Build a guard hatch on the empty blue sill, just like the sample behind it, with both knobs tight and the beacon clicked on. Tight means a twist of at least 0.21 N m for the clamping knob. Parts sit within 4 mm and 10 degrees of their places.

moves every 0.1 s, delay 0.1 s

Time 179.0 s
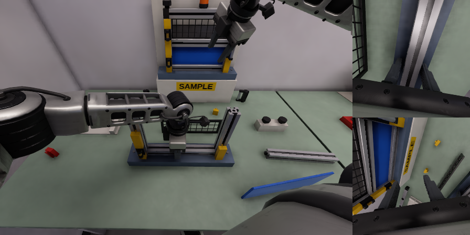C545 R533544371482589543545546423054e599516306 L500611315500600500499500400041e438537283 E478545

R534479518497507500500 L498464496501498500500
R544477523496509500500 L494455490502495501500
R549479526496510501500e497491499 L488450484503492501500e481464496
R552485527496511501500 L485448479503490501500
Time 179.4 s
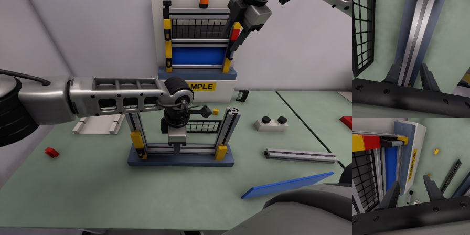C545 R546536378486590540537543417054e598514306 L499598313499600502503502400041e435529283 E478545

R553496527496511500500 L484446477504489501500
R552509527496511500500 L483446476504488502500
R546525525496512500500 L477449477504487502500
R536541519496512499500 L467455479505486501500
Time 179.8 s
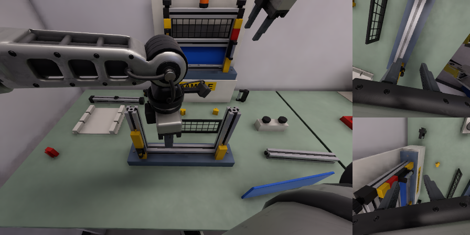C545 R571535391491593536520537409054e595513308 L491571303496600509521510403041e423509276 E478545

R526553513497512499500 L456466483505486500500
R519558509497512499500 L446479489505487500500
R515560508497511499500 L440490493505487501500
R514560507497510499500 L437497496504488500500
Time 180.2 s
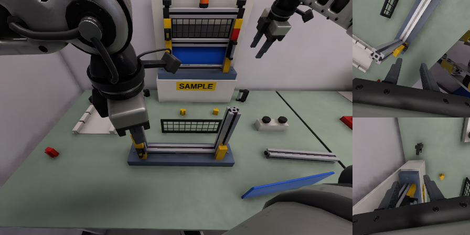C545 R581557396497595531504531405054e596520310 L471558296494598517539518410041e403504263 E478545

R514560506498510500500 L437500497504488500500
R514559506498511500500e494515507 L437501497505488500500e459509454
R513555506498510500500 L438500497505489500500e463510451
R511548505498508499500 L438500497505489499500e468514450
